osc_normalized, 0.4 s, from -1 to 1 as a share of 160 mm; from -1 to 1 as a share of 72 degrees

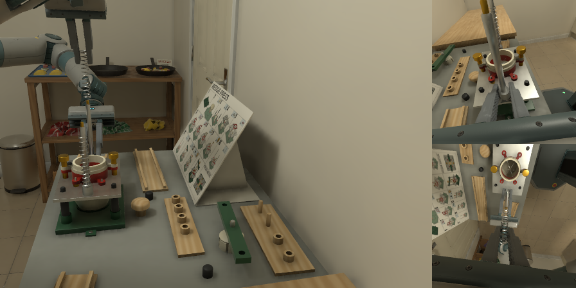R 461 91 1184, 2 43 -90, -100 5 0, 18. L 461 94 916, -1 -83 -56, -100 1 -1, 24. Base. Camera 536 -932 1326, 25 90 -35, 97 -25 4

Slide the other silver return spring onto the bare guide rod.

[-0.002, 0.000, -0.052, 0.000, 0.000, 0.000, 0.85, 0.000, 0.000, 0.000, 0.000, 0.000, 0.000, 0.78, 0.000, 0.000, 0.000]
